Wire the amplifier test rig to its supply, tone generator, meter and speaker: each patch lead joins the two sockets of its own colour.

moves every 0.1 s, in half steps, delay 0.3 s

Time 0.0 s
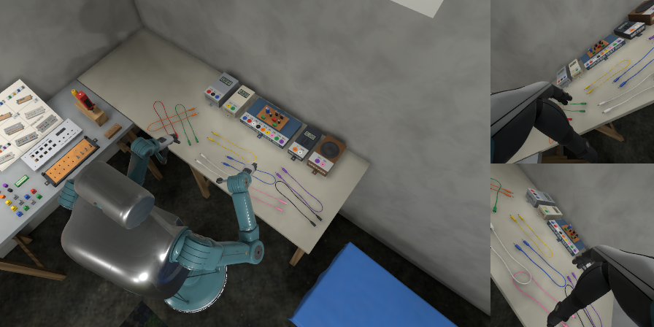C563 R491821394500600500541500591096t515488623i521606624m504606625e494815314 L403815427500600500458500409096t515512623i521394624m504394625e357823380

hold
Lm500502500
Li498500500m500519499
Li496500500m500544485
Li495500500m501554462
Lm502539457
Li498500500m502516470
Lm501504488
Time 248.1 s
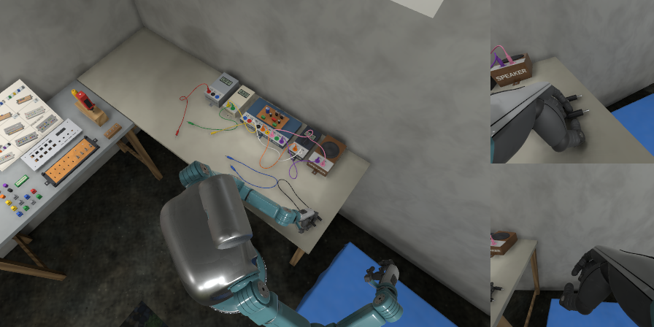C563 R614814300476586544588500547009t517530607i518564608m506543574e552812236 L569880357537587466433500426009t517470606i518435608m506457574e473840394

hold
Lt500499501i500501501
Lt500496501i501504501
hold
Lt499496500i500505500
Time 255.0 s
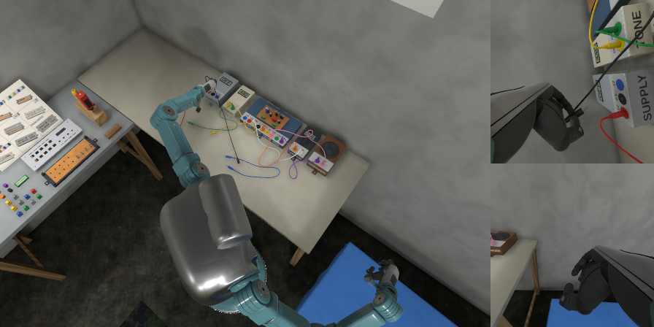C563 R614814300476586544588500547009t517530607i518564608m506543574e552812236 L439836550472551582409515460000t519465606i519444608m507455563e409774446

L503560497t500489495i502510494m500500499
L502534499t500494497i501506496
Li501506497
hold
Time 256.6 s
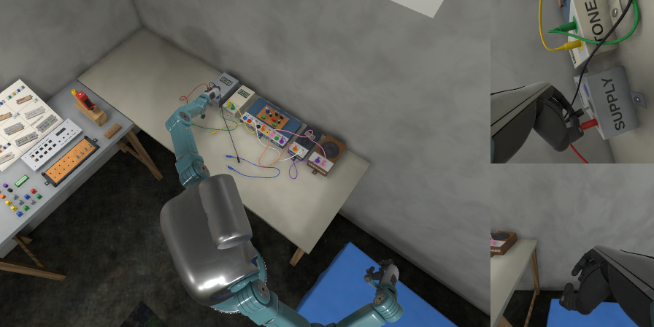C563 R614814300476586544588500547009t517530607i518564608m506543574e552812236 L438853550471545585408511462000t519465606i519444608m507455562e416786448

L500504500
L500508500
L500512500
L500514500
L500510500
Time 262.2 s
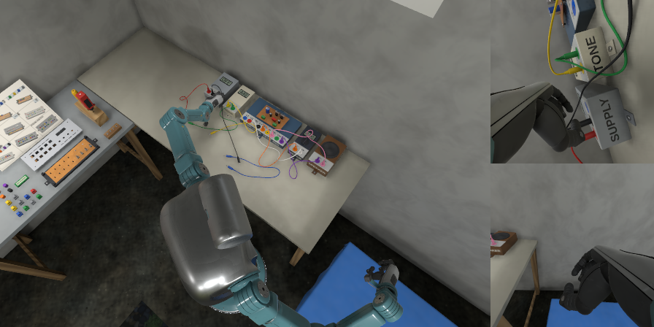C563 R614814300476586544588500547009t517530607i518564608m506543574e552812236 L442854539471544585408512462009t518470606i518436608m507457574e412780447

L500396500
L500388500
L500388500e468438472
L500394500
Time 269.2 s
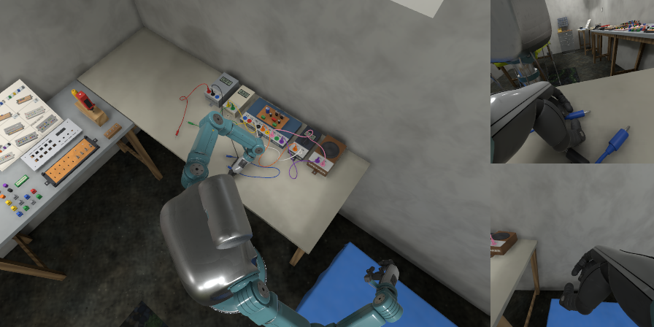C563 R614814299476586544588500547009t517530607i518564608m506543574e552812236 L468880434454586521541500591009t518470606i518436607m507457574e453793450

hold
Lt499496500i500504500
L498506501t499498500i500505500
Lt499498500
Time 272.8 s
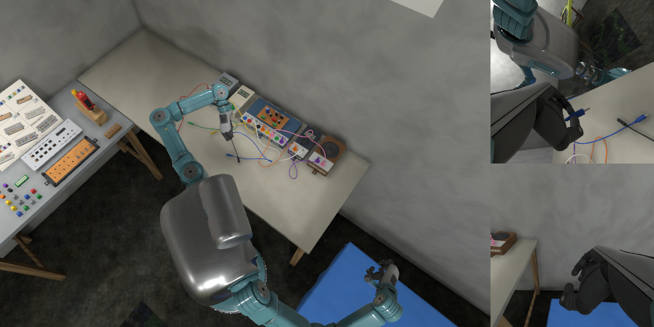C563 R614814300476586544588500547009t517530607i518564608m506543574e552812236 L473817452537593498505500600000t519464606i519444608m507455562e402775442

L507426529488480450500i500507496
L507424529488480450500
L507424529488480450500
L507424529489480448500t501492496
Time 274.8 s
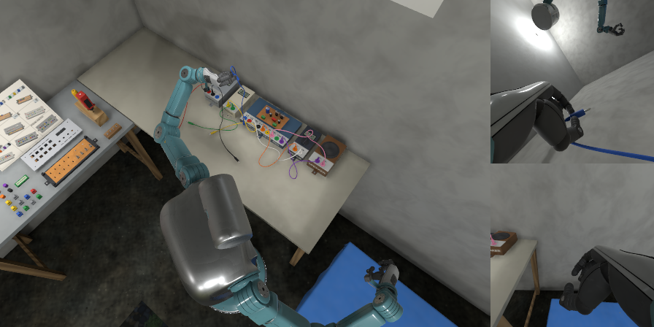C563 R614814300476586544588500547009t517530607i518564608m506543574e552812236 L483745478596490525482546587000t519465606i519444608m507455562e402795438

hold
hold
hold
hold
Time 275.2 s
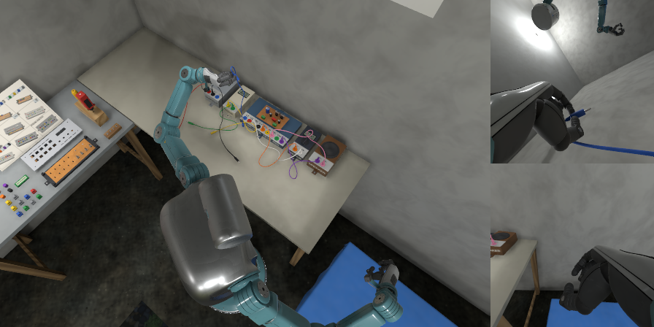C563 R614814300476586544588500547009t517530607i518564608m506543574e552812236 L483745478596490525482546587001t519465606i519444608m507455562e402795438

hold
hold
hold
hold
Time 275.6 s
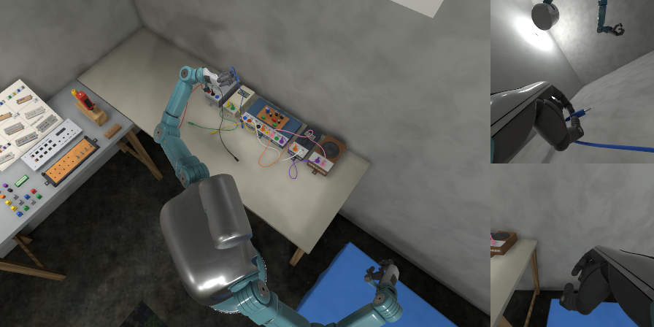C563 R614814300476586544588500547009t517530607i518564608m506543574e552812236 L483745478596490525482546587001t519465606i519444608m507455562e402795438

hold
hold
hold
hold
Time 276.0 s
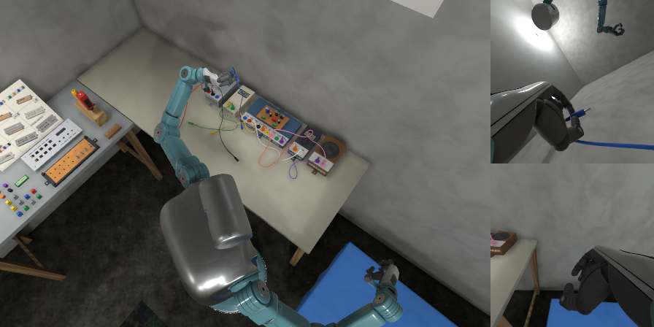C563 R614814300476586544588500547009t517530607i518564608m506543574e552812236 L483745478596490525482546587001t519465606i519444608m507455562e402795438

hold
hold
hold
hold
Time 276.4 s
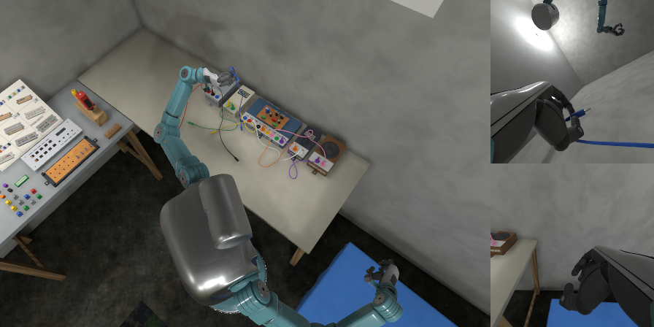C563 R614814300476586544588500547009t517530607i518564608m506543574e552812236 L483745478596490525482546587001t519465606i519444608m507455562e402795438

hold
hold
hold
hold
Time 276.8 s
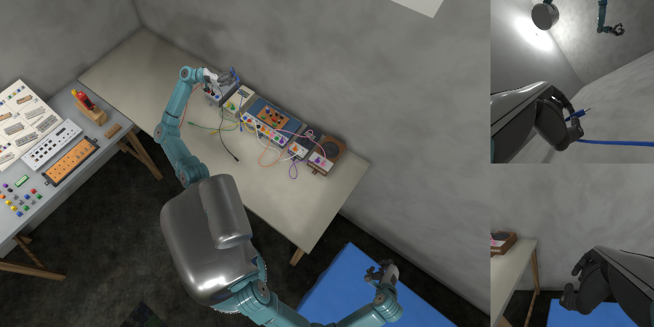C563 R614814300476586544588500547009t517530607i518564608m506543574e552812236 L483745478596490525482546587001t519465607i519444608m507455562e402795438

hold
hold
hold
hold
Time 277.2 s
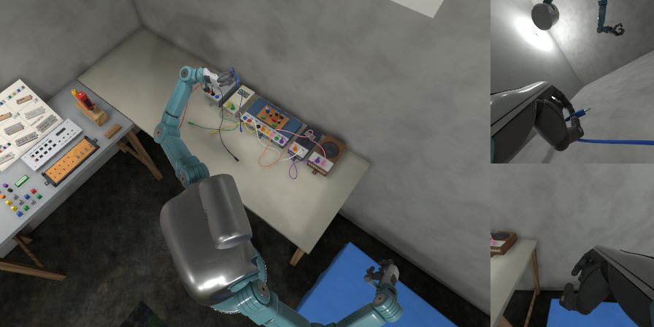C563 R614814300476586544588500547009t517530607i518564608m506543574e552812236 L483745478596490525482546587001t519465606i519444608m507455562e402795438

hold
hold
hold
hold
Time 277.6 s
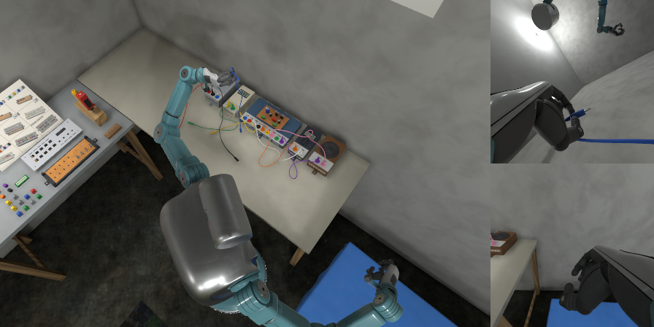C563 R614814300476586544588500547009t517530607i518564608m506543574e552812236 L483745478596490525482546587001t519465607i519444608m507455562e402795438

hold
hold
hold
hold
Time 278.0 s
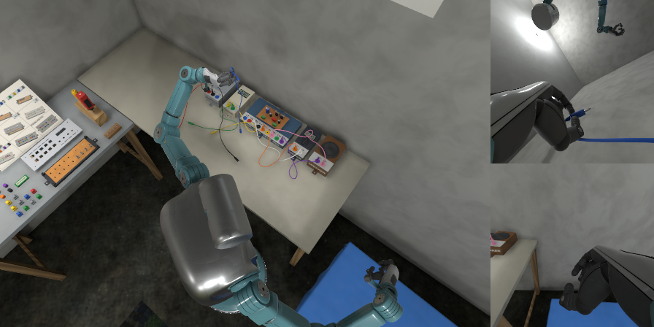C563 R614814300476586544588500547009t517530607i518564608m506543574e552812236 L483745478596490525482546587001t519465607i519444608m507455562e402795438

hold
hold
hold
hold
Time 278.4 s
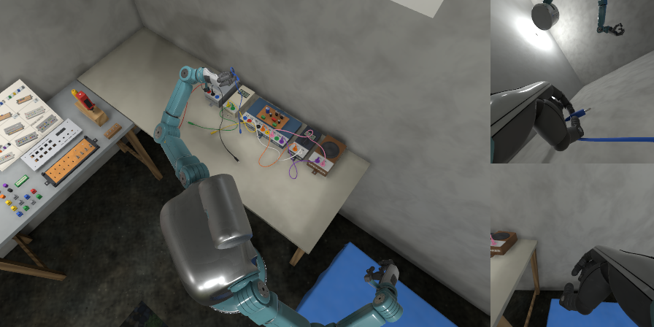C563 R614814300476586544588500547009t517530607i518564608m506543574e552812236 L483745478596490525482546587001t519465607i519444608m507455562e402795438

L476498494490500504500
L451498490479500510500
L433498484468502515500
L429496482458502518500i501507495
L429496482452502521500
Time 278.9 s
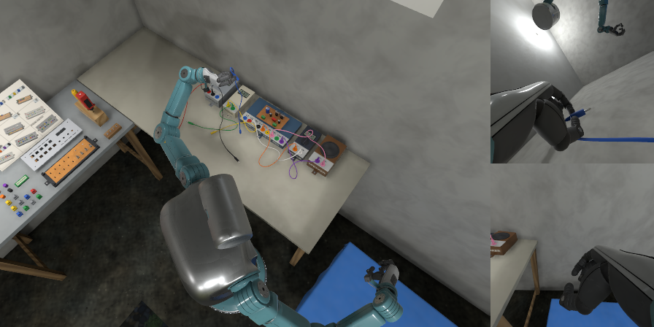C563 R614814300476586544588500547009t517530607i518564608m506543574e552812236 L481745478596491525482548586001t519465607i519444608m507455562e401796437

L430496484450500522500t501491496i501509495e476506476
L432496485449500521500t501489495i501510494e475498477
L434496486448500519500t502488494i502511493e468490472
L434498486448500519500t502487493i503512492e466482474
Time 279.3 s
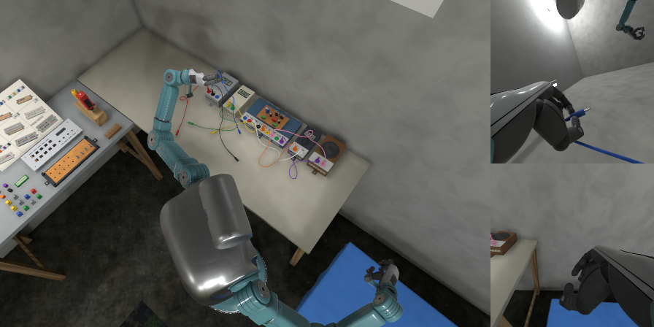C563 R614814300476586544588500547009t517530607i518564608m506543574e552812236 L465745474596514523474570567001t519465607i519444607m507455562e393798430

L432496485448500519500t501488494i502511493e468480472
L430496487446500518500t501487493i503512492e467474471
L430498487448500516500t501491496i501510494
L423498485448500516500t501494497i498507495
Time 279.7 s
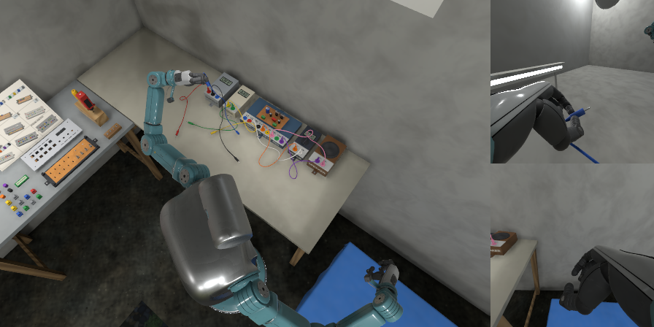C563 R614814300476586544588500547009t517530607i518564608m506543574e552812236 L452745471593533516463583541000t520464606i519444607m507455562e388796426

L420500485449500515500i500507496
L425508494454500514500
L437518504464498510500
L462536523481488503500t501493497
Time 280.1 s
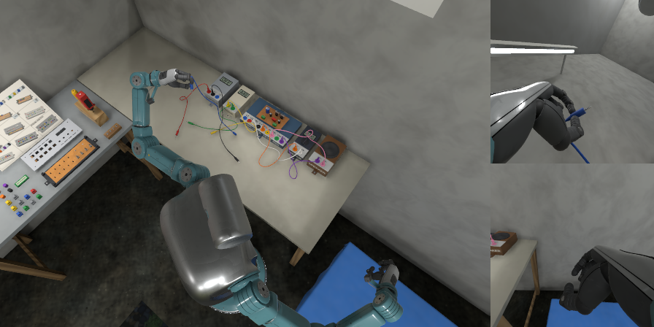C563 R614814300476586544588500547009t517530607i518564608m506543574e552812236 L437745467588548501452587508000t520465607i521444608m507455562e381790420

L485554540498476494500t501494497
L506568559508466491500
L520576568512460492500
L525580571513454497500t500493497
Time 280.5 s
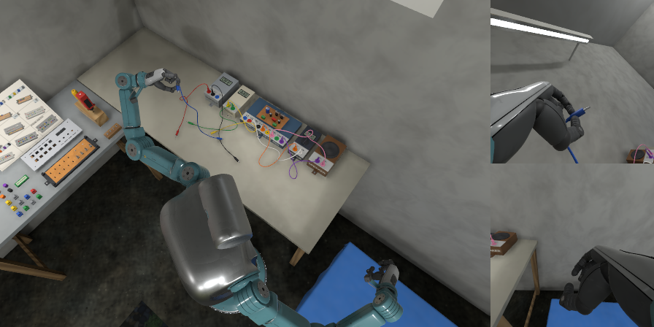C563 R614814300476586544588500547009t517530607i518564608m506543574e552812236 L423751469585552493448583483000t520465607i519444608m507455562e378789415

L526580570513452502500t500491496i501509495e505554466
L526576570512452508500t501490495i502510494e503540470
L528574569513452515500t501488494i502511493e503530476
L528572569513454521500t501487493i502513492e500516482
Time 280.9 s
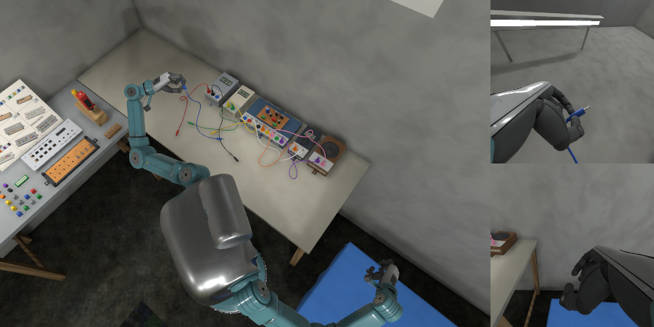C563 R614814300476586544588500547009t517530607i518564608m506543574e552812236 L427764482586547518457587476000t520465606i519444608m507455562e379799411

L528572569511456528500t502485491i499515489e496502490
L528570569512460535500e491480502
L531568569511466540500t502485492i502514491
L531568569511472546500t501486493
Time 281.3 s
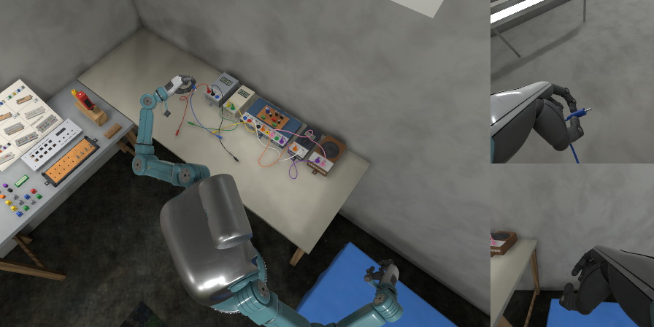C563 R614814300476586544588500547009t517530607i518564608m506543574e552812236 L432780498570552549458586470000t519465607i523444608m507455562e379806406

L528566566510476547500
L523552551507484539500
L517536535507492529500
L512528529507494523500
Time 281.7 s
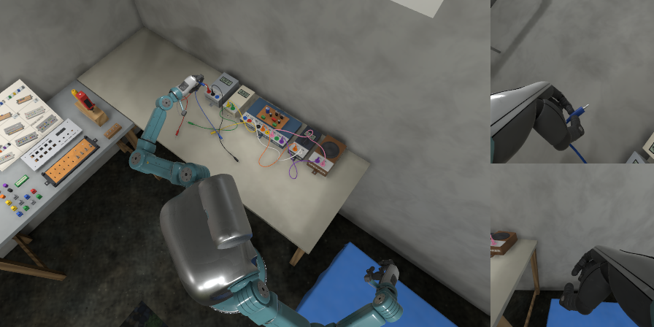C563 R614814300476586544588500547009t517530607i518564608m506543574e552812236 L437796513540562567444575464000t520464606i519444608m507455562e378799409

Re500502500 L511526528506496522500t501490495i502511493e516394542
L515530529504498523500t500494498i501507496e533392553
L521546545508496533500i501506496e558410569
L524566561513496545500
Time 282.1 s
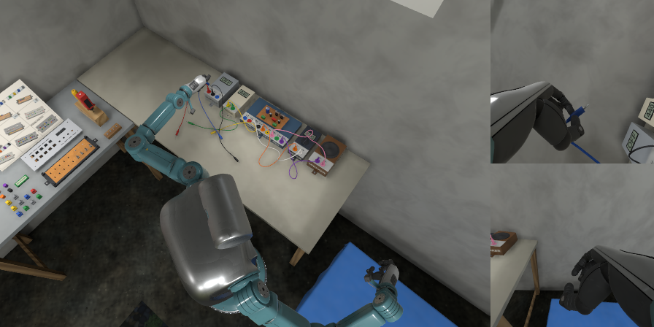C563 R614814300476586544588500547009t517530607i518564608m506543574e552812236 L440805522519565574431562462000t520464606i519444608m507455562e378782417

L525580568515498551500t500493497i502507496
L524584570515502551500t500491496i502509495
L523590565515504548500t500490495i502510494
L520596557516504542500t501488494i502512492
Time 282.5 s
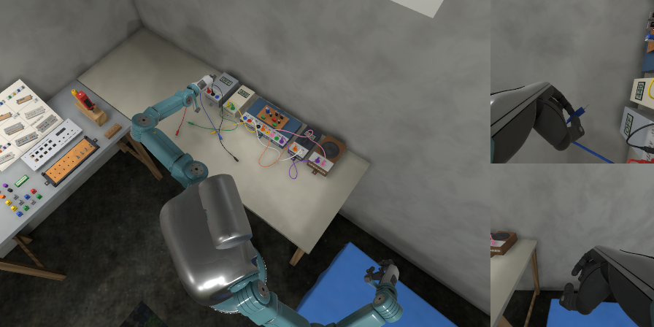C563 R614814299476586544588500547009t517530607i518564608m506543574e552812236 L443814531502563578419547464000t520465607i519444608m507455562e388764431

L513602536509504529500t501487493i502513491
L505598514505502514500t501486492i503514490
L500580503502500506500
L500560500t501488493i503513491
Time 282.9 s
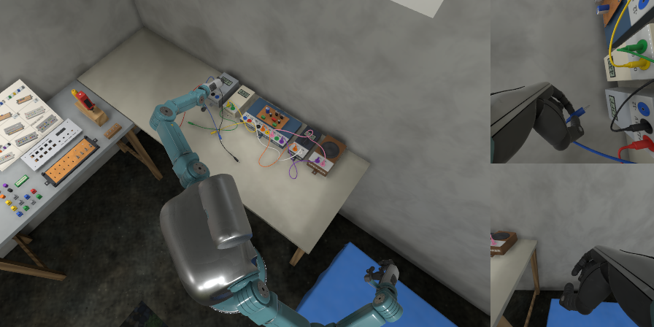C563 R614814300476586544588500547009t517530607i518564608m506543574e552812236 L448835546484550585406519471000t520464606i519444608m507455562e409775446

L500534500t500492496i502509494
Lt500495498i501507496
hold
hold
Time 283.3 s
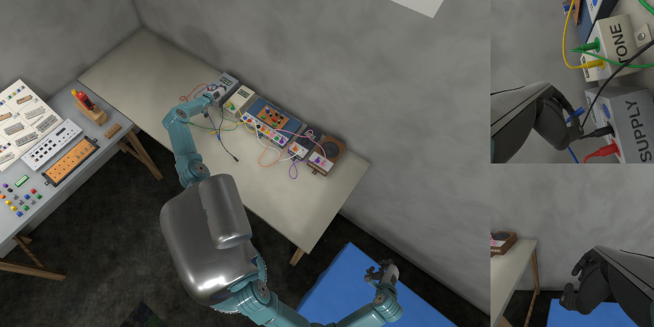C563 R614814300476586544588500547009t517530607i518564608m506543574e552812236 L448849547482548586405516472000t520464606i519444608m507455562e415782448

hold
hold
L491506505504504507500
L482512507509506513500
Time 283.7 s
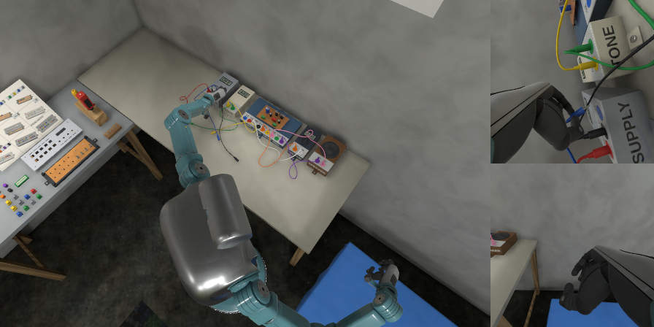C563 R614814300476586544588500547009t517530607i518564608m506543574e552812236 L448851547482549586405516471000t520465606i519444608m507455562e416783448

L482512500506504510500
L486504491
L489500488501500502500
hold
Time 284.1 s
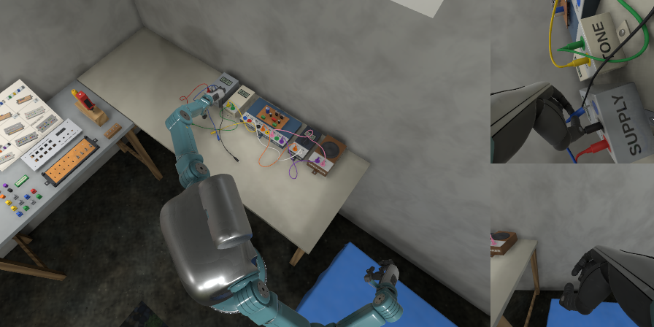C563 R614814300476586544588500547009t517530607i518564608m506543574e552812236 L446852548482544588404511475000t520465606i519444608m507455562e417785448

hold
hold
L499504498
L499508498
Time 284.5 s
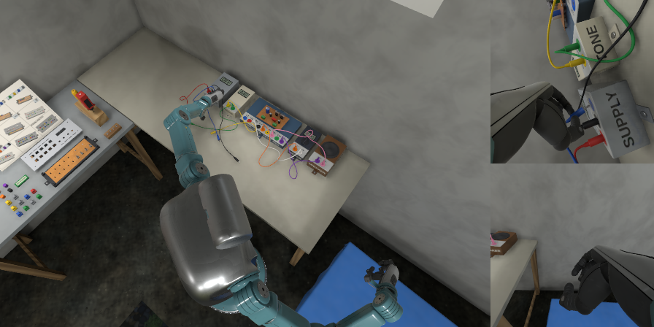C563 R614814300476586544588500547009t517530607i518564608m506543574e552812236 L444852546482543588404510475000t520465606i519444608m507455562e416784448

L499514498
L500516500
hold
Lt500493497i502508494
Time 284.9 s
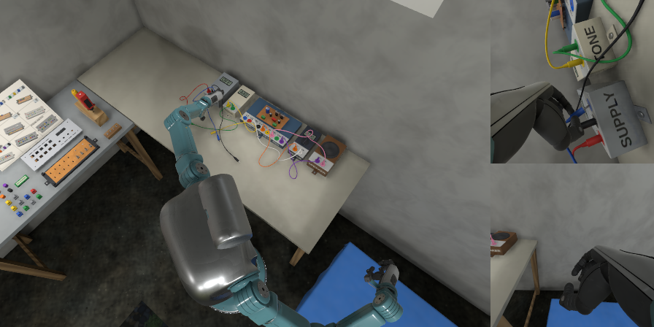C563 R614814300476586544588500547009t517530607i518564608m506543574e552812236 L444854546481543588404510475000t520465606i519444608m507455562e416784448

L502506499t500491496i502510493
Lt500490495i502511492
Lt501486493i503515490m500500501
L505508493t502478486i504522482
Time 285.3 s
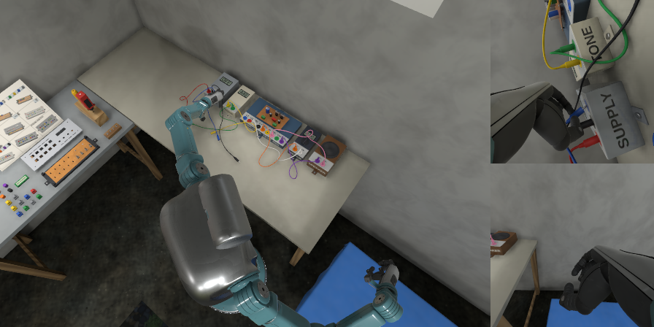C563 R614814299476586544588500547009t517530607i518564608m506543574e552812236 L444854546481543588404511475000t519464606i519444608m507455562e417785448

L506508489t503475483i501525476
L509506489t505474483i505526477
L511506488t506474482
L509512489m500500499
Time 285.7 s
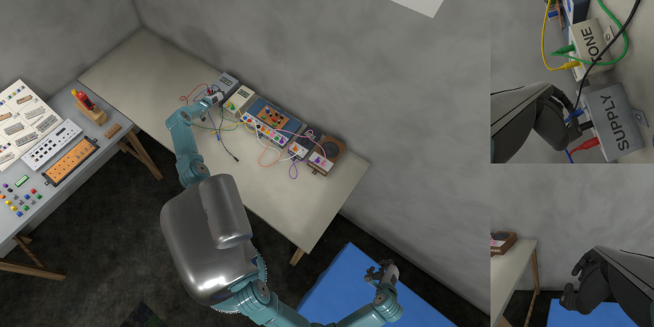C563 R614814300476586544588500547009t517530607i518564608m506543574e552812236 L445855545481543588404511474000t517463606i519444608m507455563e417785448

L506516492i507525477
L503522495
L502524493
L503528492
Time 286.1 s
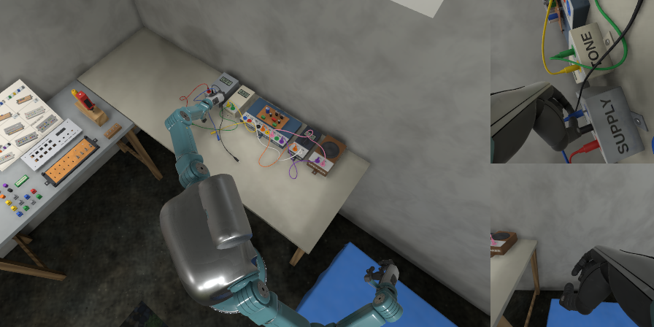C563 R614814300476586544588500547009t517530607i518564608m506543574e552812236 L446856544481543588404511474000t516463606i518444608m507455563e417785448

L505532493
hold
Lt507474480i507525479
hold
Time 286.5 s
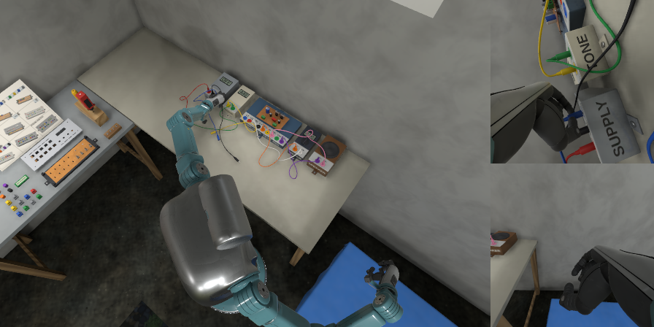C563 R614814299476586544588500547009t517530607i518564608m506543574e552812236 L446858544481542589404511475000t515463606i518443608m507455562e418787448

hold
L499524493
L498524494
L499526496
L502526499
L504526499
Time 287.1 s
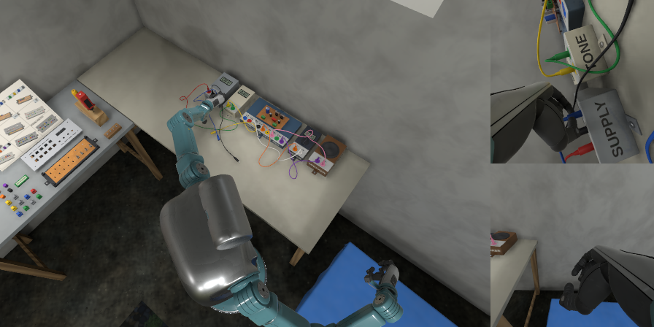C563 R614814299476586545588500547009t517530607i518564608m506543574e551812236 L446858544481542589404511474000t514463606i518443609m507455562e418788448

L506526495
L505526493
L502526490
L501526492
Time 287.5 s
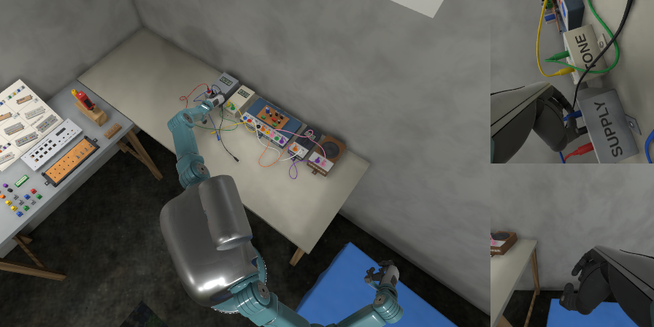C563 R614814299476586545588500547009t517530607i518564608m506543574e552812236 L446858544481542589404511474000t514462606i518443609m507455562e418788448

L500526494
hold
hold
hold
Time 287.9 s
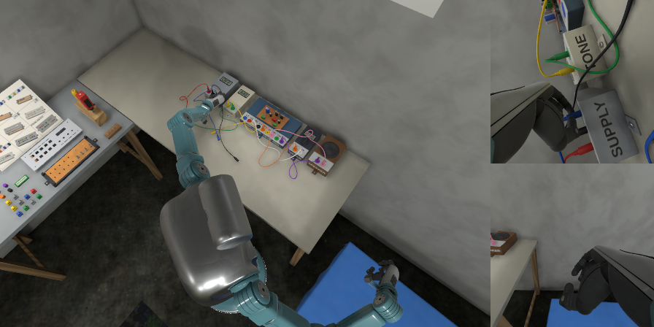C563 R614814299476586545588500547009t517530607i518564608m506543574e552812236 L446858544481542589404512474000t514462606i518443609m507455562e418788448

L503512495t504486492i503515491
L502496496t501500500i500501500
L500480497t500501500i500499500
L497468500t500502500i500499500
L497470503i500498499
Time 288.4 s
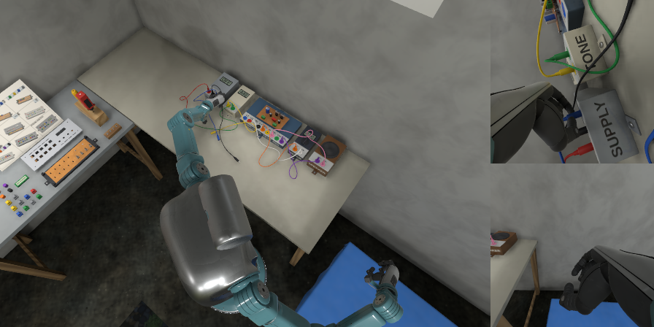C563 R614814299476586545588500547009t517530607i518564608m506543574e552812236 L446858544481543588404511474000t514462606i518443609m507455562e418787448

Lt500503499i500498499
Lt501505500i499495499m500501505
Lt502504500m500502507
Lt503498501i500504500m499501511
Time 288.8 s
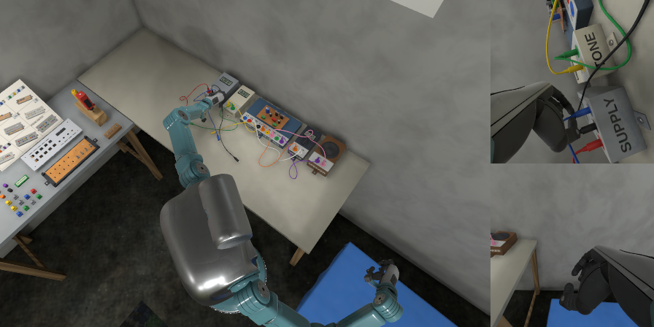C563 R614814299476586544588500547009t517530607i518564608m506543574e552812236 L445853544481544588404510475002t514464606i518441609m507455562e415783447

Lt503496501
hold
Lt501497500i501506500
Li501506500
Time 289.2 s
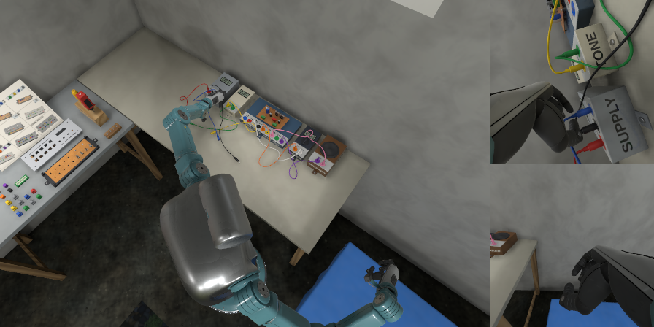C563 R614814300476586544588500547009t517530607i518564608m506543574e552812236 L446853544481543588404510475005t516468606i518438608m507457570e415783448

Li500501499
Lt500498500
Lt500497500
Lt500496500
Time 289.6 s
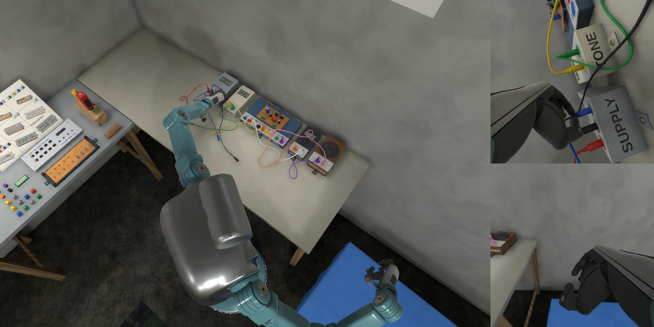C563 R614814300476586544588500547009t517530607i518564608m506543574e552812236 L446853544482543588404510475000t518463607i519445609m506457574e415783448

Lt500496500
Lt501496497i501505497m500500499
Lt502485489i503516490m500500497
Lt504476480i506523482
Lt505474478i506525480m500500497
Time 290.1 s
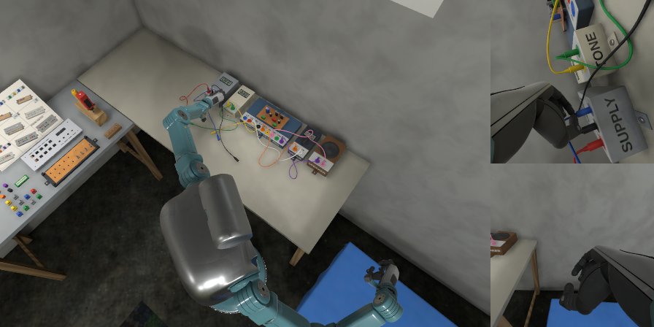C563 R614814300476586544588500547009t517530607i518564608m506543574e552812236 L445853544481544588404510475000t518460607i518443608m506456575e415783448

L498506501t504476481i505523482m500500497
L498512501t504478483i505522484m500500497
L500518500t505475480i506524481m500500497
L500524500t505473477i506526478m500500497
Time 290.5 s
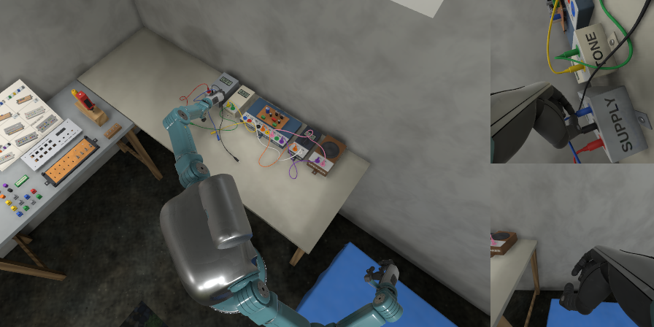C563 R614814300476586544588500547009t517530607i518564608m506543574e552812236 L445853544481543588404510475000t518460607i519444608m506456571e415783448

L499530498m500500497
L499534498i507526478m500500497
L500538497t506474479m500500497
L503540497
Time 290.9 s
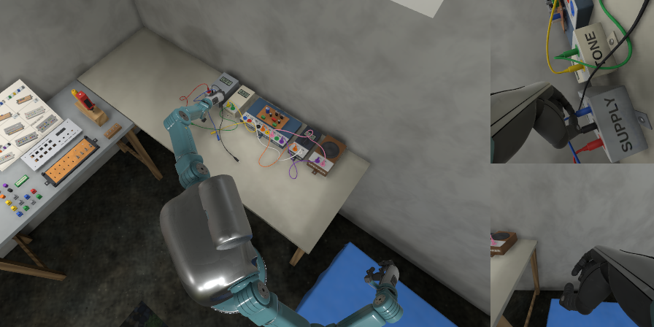C563 R614814299476586545588500547009t517530607i518564608m506543574e552812236 L445853544481542589404511475000t517459606i518444608m506456567e416784448

Li507527477m500499498
hold
L503540497
hold
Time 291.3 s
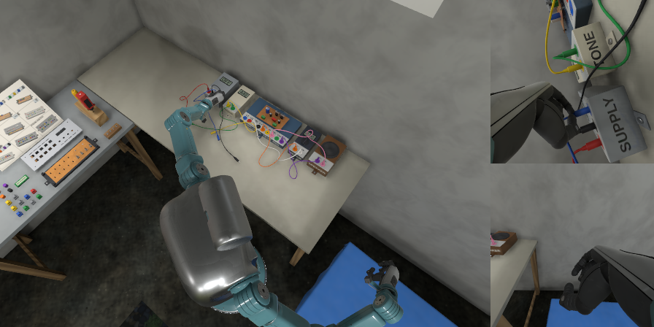C563 R614814299476586545588500547009t517530607i518564608m506543574e551812236 L445854544482541589404512474000t516458606i518443609m506456564e416785448

L503538497
L503526497
L503514497
L503504497
L503496497
hold
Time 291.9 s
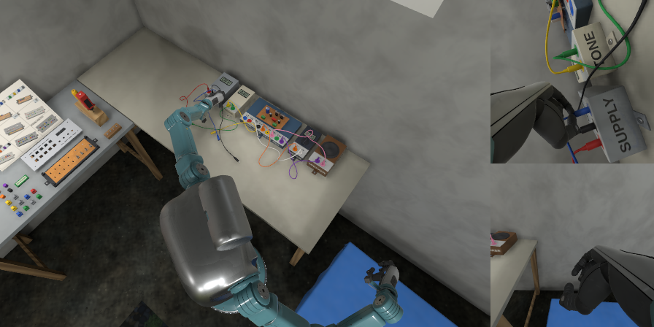C563 R614814299476586545588500547009t517530607i518564608m506543574e552812236 L445854544481542589404512474000t516458606i518443609m506455563e415784448

L502500499
Lt506476481i506526479
hold
hold
